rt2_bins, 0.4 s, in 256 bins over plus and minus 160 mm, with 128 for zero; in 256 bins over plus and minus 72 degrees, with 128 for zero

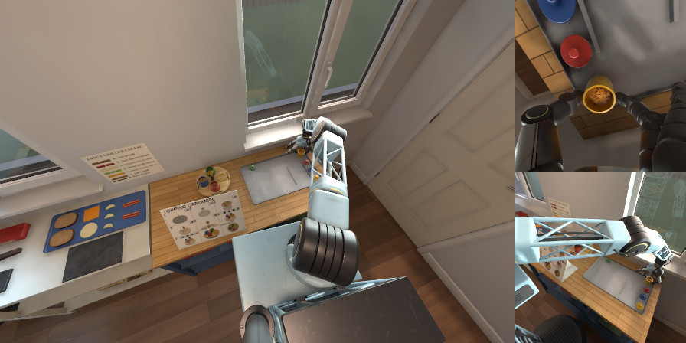R 845 -381 56, 0 -1 -100, 29 96 -1, 51, tips 0 -40 176, 30 119 162, 0 34 178, -30 119 162. Base. Camera 10 186 1168, 54 -13 -83, -24 -97 0

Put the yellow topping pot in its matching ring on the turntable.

0 112 159 144 128 128 121 195 128 129 128 128 120 133 128 127 128 128 120 133 128 128 128
